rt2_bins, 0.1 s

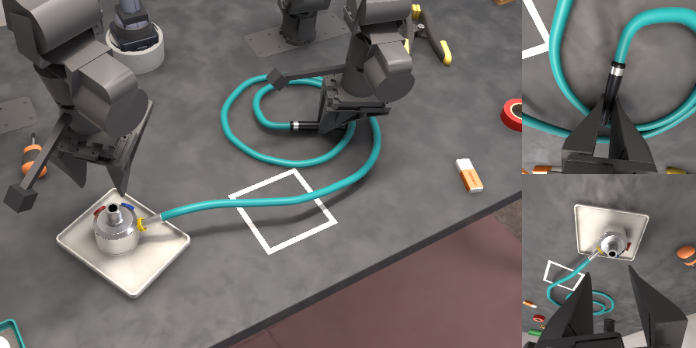R 375 -172 143, -8 22 -97, -69 -71 -10, 53. L 302 209 23, -2 -1 -100, -91 41 2, 15. Camera 913 -264 800, -55 33 -77, 45 89 6

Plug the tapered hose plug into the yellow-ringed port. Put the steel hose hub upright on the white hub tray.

0 128 128 128 128 128 128 73 126 134 130 128 126 133 222
